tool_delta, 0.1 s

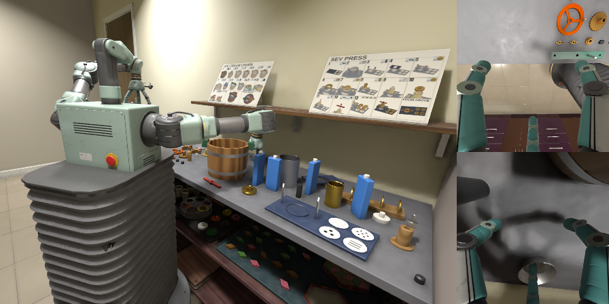R 164 392 1147, -3 100 9, -60 -9 80, 112, tips 0 -64 146, 55 32 146, -55 32 146. L -559 113 1334, 0 100 0, 97 0 -24, 142, tips 0 82 147, 71 -41 147, -71 -41 147. Base. Camera 1213, 1 28 96, 100 -4 0

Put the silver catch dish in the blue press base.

R492506498498489499496t500502500i495497501m506497501 L500500500500500500500 B500500500
